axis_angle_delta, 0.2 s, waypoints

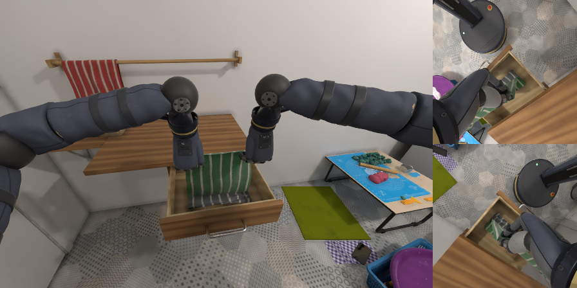R 558 -115 918, 72 18 -67, -65 -16 -74, 0, tips 14 39 125, 21 48 125, 6 48 126, -12 47 122, -28 49 109. L 525 92 918, 74 5 -67, 67 4 74, 0, tips 16 -42 125, 21 -53 126, 4 -46 125, -13 -47 122, -28 -49 109. Base. Head 0 33. Camera 139 0 1219, 84 0 -54, 0 -100 0

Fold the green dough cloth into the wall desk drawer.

right position: -1.1 -0.2 -1.0; rotation: 0.08 1.00 0.03 0.4; thumb: 0.6 3.7 -1.9; index: -0.2 -1.8 -0.9; middle: -0.1 -1.1 -0.6; ring: 0.0 0.1 0.0; little: 0.0 0.0 0.0
left position: -1.0 -0.2 -1.1; rotation: 0.00 1.00 0.00 0.5; gripper: 0.0; thumb: 0.4 -3.6 -1.9; index: -0.3 2.4 -1.1; middle: 0.1 0.9 -0.5; ring: 0.0 0.0 0.0; little: 0.0 0.0 0.0
base: 0.0 0.0 0.0
